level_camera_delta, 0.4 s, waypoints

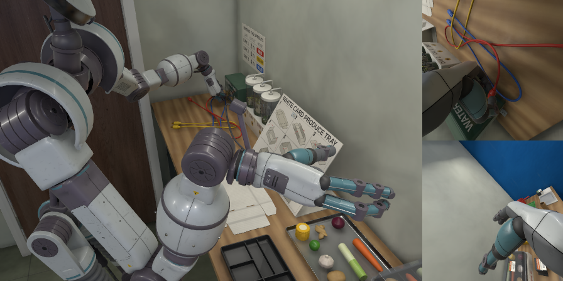R 222 405 528, 91 21 35, 35 2 -94, 119, tips 21 -14 152, 30 130 154, 6 130 155. L 17 887 1913, 52 65 55, -19 -54 82, 4, tips 25 -40 133, 27 -74 136, 9 -56 78. Base. Camera 1730, -3 53 85, 100 6 0

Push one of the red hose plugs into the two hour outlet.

R500500500t500500500i500500500m500500500 L502500501501501499496t502489495i502511494m500500500 B500500500
